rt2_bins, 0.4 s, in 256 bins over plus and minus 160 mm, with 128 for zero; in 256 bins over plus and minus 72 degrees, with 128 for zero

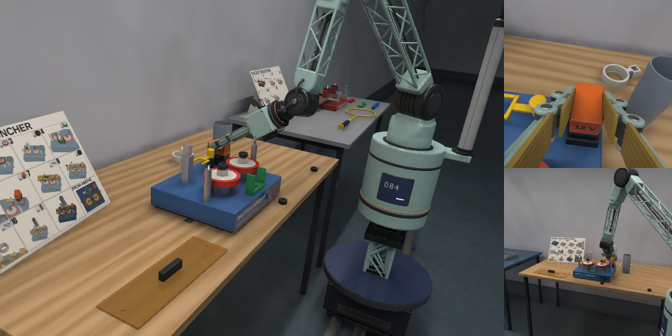R 553 -579 135, 0 -82 -58, -100 0 0, 43. Base. Camera 1726 74 570, -85 -38 -36, -44 89 9

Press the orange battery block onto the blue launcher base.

0 128 128 120 128 128 128 206 128 128 128
